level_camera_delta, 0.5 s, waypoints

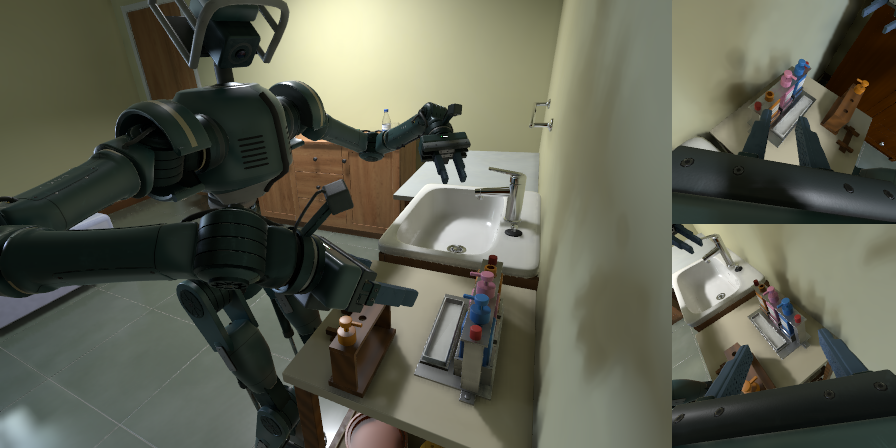R 39 260 382, 71 53 46, 54 0 -84, 80. L 251 261 781, 3 53 -84, -100 1 -3, 30. Base. Camera 546, -3 42 91, 100 8 0

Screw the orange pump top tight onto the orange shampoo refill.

R500500499 L500500499500500500500 B501432500
